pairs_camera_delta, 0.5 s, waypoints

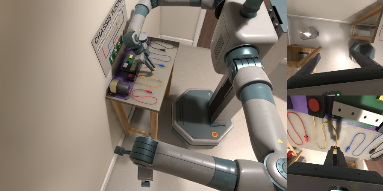R 59 -178 1190, 49 49 72, 22 -87 45, 14. L 16 278 734, 5 48 88, 5 -88 47, 128. Base. Camera 1874, -5 -48 -88

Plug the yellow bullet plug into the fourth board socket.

R: position x=-58 y=-95 z=+3 rotation rx=+9.0 ry=-29.1 rz=+17.3 grip=-14 | L: position x=+0 y=+0 z=+0 rotation rx=+0.0 ry=+0.0 rz=+0.0 | base forward=+0 left=+0 turn_left=+0.0
